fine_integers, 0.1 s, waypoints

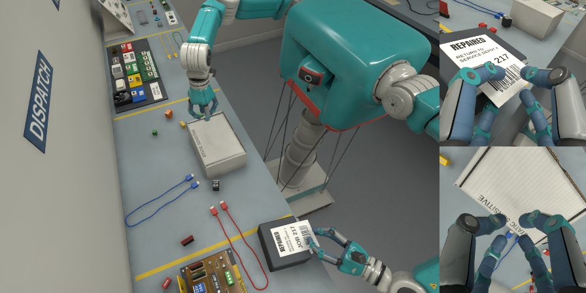R 516 6 196, 0 0 -100, -2 100 0, 24, tips 0 -19 123, 18 0 123, 0 18 123, -19 0 123. L 358 463 81, 48 -84 -23, -33 -42 85, 28, tips 0 21 123, 20 0 123, 0 -20 123, -21 0 123. Base. Camera 633 545 761, -17 -56 -81, -93 35 -5
51553,634,19637,312,-31406,-22,2367,0,-1883,12313,1839,0,12284,0,1824,12294,-1856,0,12311,35815,46328,8099,18675,61,7301,2766,0,2058,12320,2015,0,12300,0,-2049,12291,-2054,0,12316,0,0,0

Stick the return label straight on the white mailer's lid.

51510,626,19507,203,-31425,-129,2411,0,-1833,12356,1873,0,12297,0,1857,12307,-1836,0,12315,35753,46382,8034,18657,30,7308,2632,0,2044,12316,2067,0,12333,0,-2027,12309,-2053,0,12355,31,3,-4
